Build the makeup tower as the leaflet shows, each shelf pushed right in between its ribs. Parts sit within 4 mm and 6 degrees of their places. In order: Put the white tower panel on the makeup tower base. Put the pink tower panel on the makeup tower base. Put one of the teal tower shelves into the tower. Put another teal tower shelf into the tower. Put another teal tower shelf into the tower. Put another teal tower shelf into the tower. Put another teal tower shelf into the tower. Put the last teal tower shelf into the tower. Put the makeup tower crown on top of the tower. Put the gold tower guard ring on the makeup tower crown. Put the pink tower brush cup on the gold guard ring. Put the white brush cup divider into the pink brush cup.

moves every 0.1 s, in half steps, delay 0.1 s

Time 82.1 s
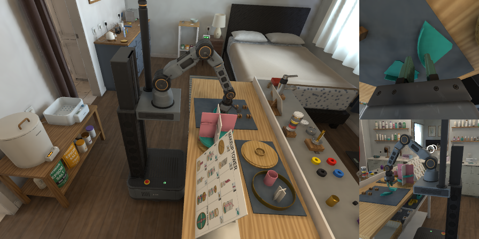C540 R589715518501600500439501421026e540596517

hold
hold
R500500500
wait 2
R500512500
R500522500
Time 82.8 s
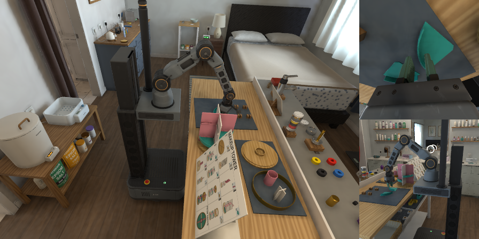C540 R589716518501600500439501421026e541597517

R502530501499500502500
R502530501
R500526500
R500518500
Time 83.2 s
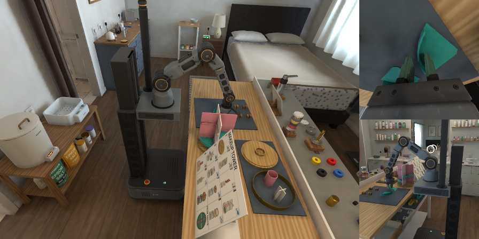C540 R590722518500600500439500421026e544601517

hold
hold
hold
R500500500502500501474
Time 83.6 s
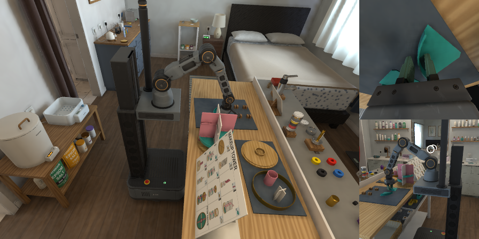C540 R590723518500600500439500421026e544602517

hold
hold
hold
hold
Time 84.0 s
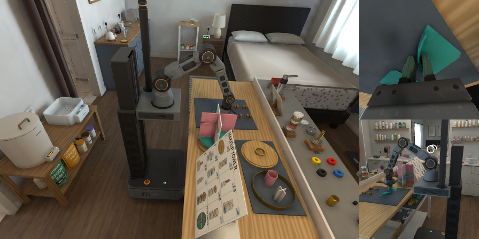C540 R590723518500600501439500421009e544602517

hold
hold
hold
R500492500
R500476500
